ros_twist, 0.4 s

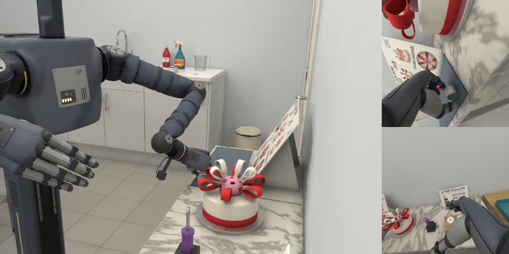R 480 -342 320, 7 76 -64, 100 -9 0, 96, tips 15 -12 123, 21 106 124, 4 106 125, -13 107 122, -28 104 102. L 416 299 27, -14 70 -70, -98 -20 0, 16, tips 15 -25 125, 15 -68 125, 7 -44 74, -10 -40 66, -21 -39 60. Base. Camera 928 -715 545, -47 84 -29, 87 49 2

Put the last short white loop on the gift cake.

right_twist: {linear: {x: 0.000, y: 0.000, z: 0.000}, angular: {x: 0.00, y: 0.00, z: 0.00}}
right_gripper: {position: 0.096}
right_thumb: {thumb_x: 0.000, thumb_y: 0.000, thumb_z: 0.000}
right_index: {index_x: 0.000, index_y: 0.000, index_z: 0.000}
right_middle: {middle_x: 0.000, middle_y: 0.000, middle_z: 0.000}
right_ring: {ring_x: 0.000, ring_y: 0.000, ring_z: 0.000}
right_little: {little_x: 0.000, little_y: 0.000, little_z: 0.000}
left_twist: {linear: {x: 0.001, y: 0.000, z: -0.014}, angular: {x: 0.00, y: 0.00, z: 0.00}}
left_gripper: {position: 0.015}
left_thumb: {thumb_x: 0.000, thumb_y: -0.008, thumb_z: 0.000}
left_index: {index_x: 0.000, index_y: 0.005, index_z: 0.000}
left_middle: {middle_x: 0.000, middle_y: 0.000, middle_z: 0.000}
left_ring: {ring_x: 0.000, ring_y: 0.000, ring_z: 0.000}
left_little: {little_x: 0.000, little_y: 0.000, little_z: 0.000}
cmd_vel: {linear: {x: 0.000, y: 0.000}, angular: {z: 0.000}}
